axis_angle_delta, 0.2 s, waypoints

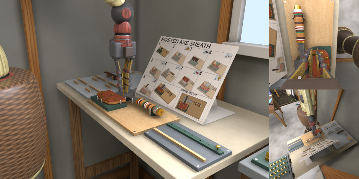R 485 -123 84, 0 -1 -100, -100 6 0, 10. Base. Camera -28 -859 371, 58 75 -32, 79 -61 0

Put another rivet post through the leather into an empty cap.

position: 0.0 1.2 -1.2; rotation: 0.99 -0.07 -0.08 0.6; gripper: 0.8
base: 0.0 0.0 0.0
